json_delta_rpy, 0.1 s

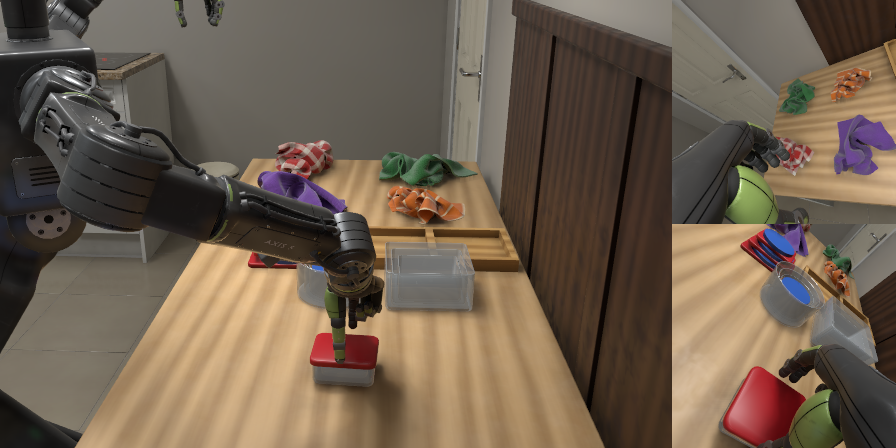R 359 -421 62, 1 1 -100, 56 83 2, 76, tips 15 2 125, 24 91 126, 6 94 126, -10 41 66, -21 39 60. L 398 370 446, 0 0 -100, -100 0 0, 55, tips 15 -12 124, 21 -82 126, 4 -82 125, -12 -83 122, -27 -84 109. Base. Camera -47 -1216 591, 41 83 -37, 90 -45 0

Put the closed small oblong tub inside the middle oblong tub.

{"right": {"grip": 0.95, "index": {"index_x": 0.1, "index_y": 2.2, "index_z": -1.1}}}
